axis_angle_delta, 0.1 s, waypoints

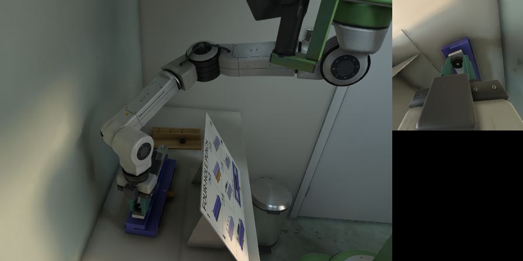R 693 423 108, 0 0 -100, 98 20 0, 26. Base. Camera 303 832 769, 39 -72 -57, -86 -51 5

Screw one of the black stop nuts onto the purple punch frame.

position: 0.1 0.0 0.2; rotation: 0.00 0.06 1.00 0.2; gripper: 3.6
base: 0.0 0.0 0.0
